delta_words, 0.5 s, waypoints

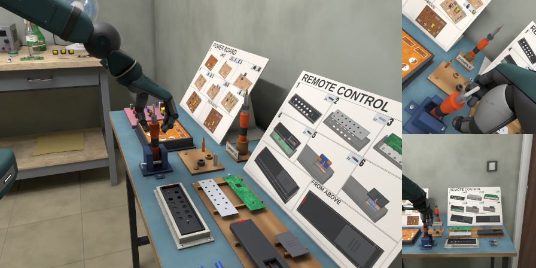R -107 299 726, -3 100 -1, 95 3 31, 28, tips 16 27 124, 24 70 125, 6 69 125. Base. Camera 431, 1 40 92, 100 -2 0

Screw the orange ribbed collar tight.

R left 18 away 33 ccw 5 close 1t501500501i500498500m500499499 B500500500
